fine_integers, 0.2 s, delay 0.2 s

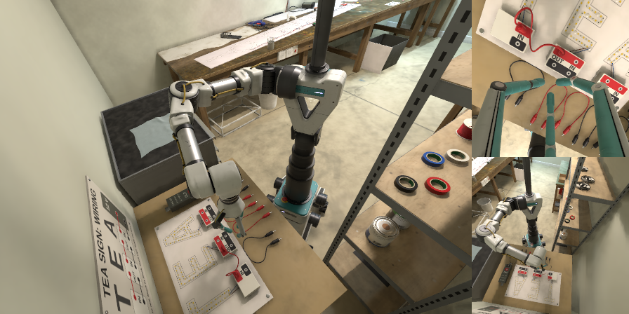R 604 -65 97, 5 1 -100, -48 -88 -3, 24, tips 0 -19 199, 16 10 199, -16 9 199. Base. Camera 860 178 835, -56 -42 -72, -50 86 -11
60438,-6478,9712,-30210,7715,-759,2431,0,-1876,19937,1562,957,19898,-1601,944,19946,0,0,0

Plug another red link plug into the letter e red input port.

48850,-2816,6188,-30430,7638,-204,2567,0,-1916,19949,1629,1012,19918,-1669,999,19967,-18,-9,-1
